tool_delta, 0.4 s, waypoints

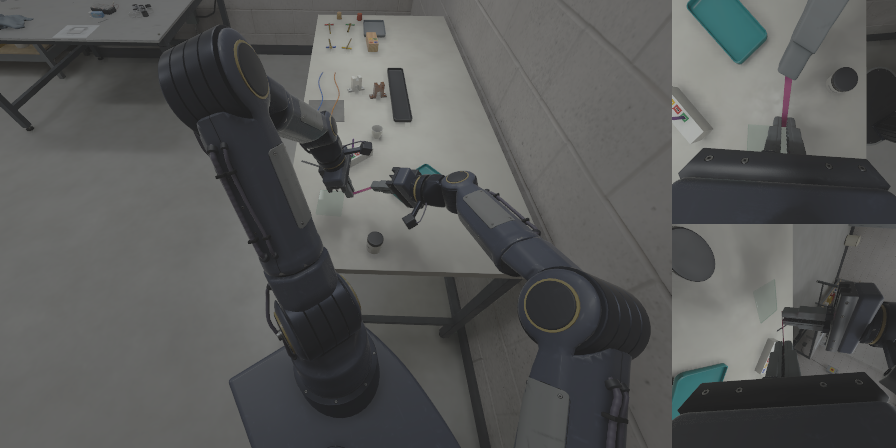R 107 565 512, -66 52 54, -61 -79 1, 1. L 37 602 528, 35 94 5, -15 11 -98, 7. Camera 719, 0 82 57, 100 0 0

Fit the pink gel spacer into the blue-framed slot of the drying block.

R500500500500500500499 L500500500500500500521
